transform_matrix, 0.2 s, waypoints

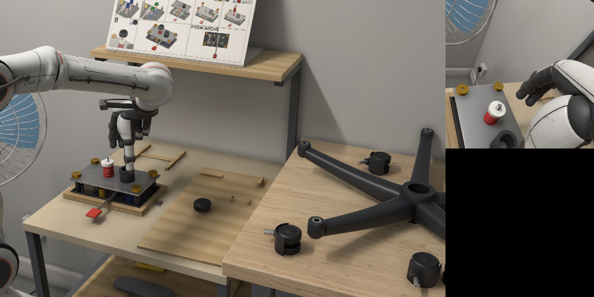R 568 18 133, -3 14 -99, 65 75 9, 111, tips 21 1 179, 34 134 178, 9 133 178, -14 57 94, -30 55 85. Base. Camera -494 -786 785, 81 39 -44, 43 -90 1
matrix: -0.757 0.653 -0.032 0.568 0.643 0.753 0.142 0.018 0.117 0.087 -0.989 0.133; gripper: 0.111; thumb: 0.021 0.001 0.179; index: 0.034 0.134 0.178; middle: 0.009 0.133 0.178; ring: -0.014 0.057 0.094; little: -0.030 0.055 0.085
base: 0.000 0.000 0.000

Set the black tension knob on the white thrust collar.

matrix: -0.763 0.645 -0.032 0.570 0.639 0.761 0.107 -0.040 0.093 0.062 -0.994 0.122; gripper: 0.101; thumb: 0.021 0.001 0.176; index: 0.034 0.121 0.178; middle: 0.009 0.121 0.178; little: -0.030 0.056 0.084
